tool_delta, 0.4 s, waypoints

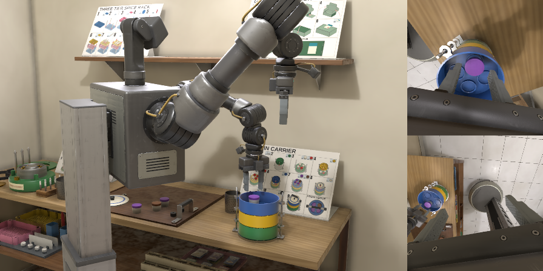R 237 200 1327, 0 100 0, -20 0 -98, 110. L 195 534 1708, 0 100 0, 92 0 38, 51. Camera 715, 0 19 98, 100 0 0

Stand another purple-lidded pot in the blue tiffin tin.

R499500500500500500500 L573475478500500500500
